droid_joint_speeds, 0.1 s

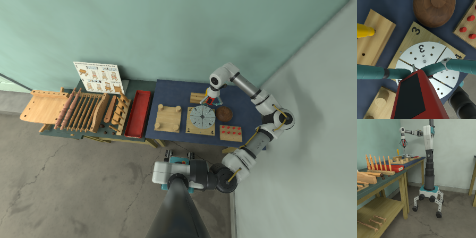R joints 106 46 -93 96 -82 98 48, 517 -184 1049, -1 -6 -100, -100 -2 1, 25, tips 0 -16 165, 14 4 167, -22 14 167. Torso joints 351. Base. Camera 66 -3 1851, 36 4 -93, 11 -99 -1

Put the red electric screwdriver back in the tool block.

[-0.09, -0.46, -0.06, -0.76, 0.03, -0.03, 0.72, 0.94, 0.000, 0.000, 0.000, 0.000, 0.000, 0.000, 0.000, 0.000, 0.000, 0.000, 0.000, 0.000, 0.00]
